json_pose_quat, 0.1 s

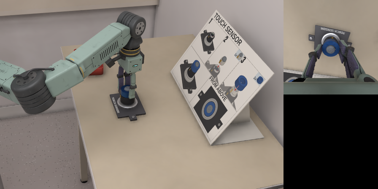R 719 22 73, 0 0 -100, -51 86 0, 48. Base. Camera 784 -1052 874, -1 79 -61, 100 6 6
{"arm": {"position": [0.719, 0.022, 0.073], "rotation": [0.002, 0.266, -0.964, 0.000], "gripper": 0.048}, "base": [0.000, 0.000, 0.000]}

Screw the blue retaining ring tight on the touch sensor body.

{"arm": {"rotation": [0.002, 0.130, -0.992, 0.000], "gripper": 0.043}}
